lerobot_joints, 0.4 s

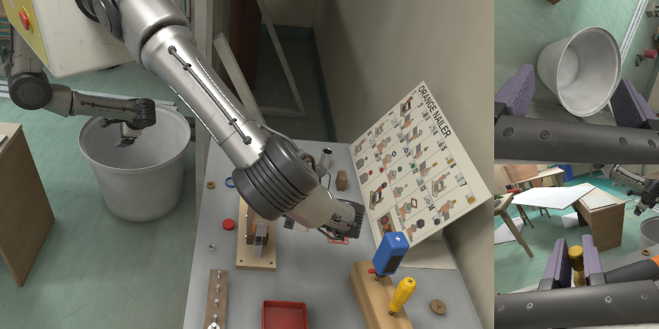R joints 8 70 -52 77 141 -112 40, 207 -453 231, -58 81 0, 81 58 0, 17. L joints -23 -4 -14 91 -44 -97 2, 161 236 -12, -25 65 -72, 38 75 54, 94. Torso joints 535. Base. Camera -253 -875 891, 50 54 -67, 78 -62 8
{"right_j1.pos": 8.0, "right_j2.pos": 69.9, "right_j3.pos": -51.6, "right_j4.pos": 76.6, "right_j5.pos": 141.3, "right_j6.pos": -112.0, "right_j7.pos": 40.4, "right_grip.pos": 18, "left_j1.pos": -23.2, "left_j2.pos": -3.8, "left_j3.pos": -13.6, "left_j4.pos": 90.6, "left_j5.pos": -43.9, "left_j6.pos": -96.6, "left_j7.pos": 1.7, "left_grip.pos": 100, "t1.pos": 535.4, "forward.pos": 0.0, "left.pos": 0.0, "turn_left.pos": 0.0}

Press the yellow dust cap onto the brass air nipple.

{"right_j1.pos": 8.3, "right_j2.pos": 68.5, "right_j3.pos": -51.8, "right_j4.pos": 74.8, "right_j5.pos": 140.3, "right_j6.pos": -112.5, "right_j7.pos": 39.7, "right_grip.pos": 0, "left_j1.pos": -23.1, "left_j2.pos": -3.8, "left_j3.pos": -13.6, "left_j4.pos": 90.6, "left_j5.pos": -43.9, "left_j6.pos": -96.6, "left_j7.pos": 1.7, "left_grip.pos": 100, "t1.pos": 535.4, "forward.pos": 0.0, "left.pos": 0.0, "turn_left.pos": 0.0}
